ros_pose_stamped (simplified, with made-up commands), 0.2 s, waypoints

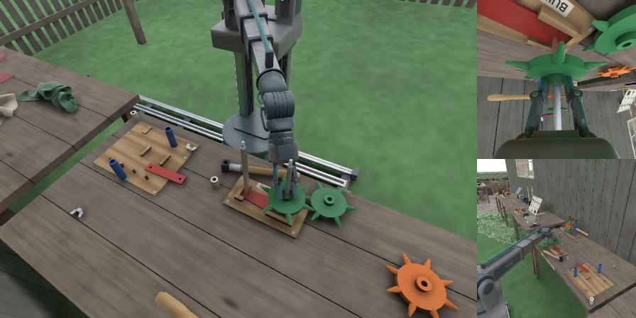R 758 527 874, 58 41 -71, -58 82 0, 27. Base. Camera 1124 645 1465, -53 -38 -76, -51 86 -7
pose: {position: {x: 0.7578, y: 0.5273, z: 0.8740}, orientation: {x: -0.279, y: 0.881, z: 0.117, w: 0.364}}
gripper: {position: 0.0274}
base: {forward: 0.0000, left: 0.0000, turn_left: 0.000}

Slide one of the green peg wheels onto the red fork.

pose: {position: {x: 0.7569, y: 0.5269, z: 0.8324}, orientation: {x: -0.279, y: 0.881, z: 0.117, w: 0.364}}
gripper: {position: 0.0003}
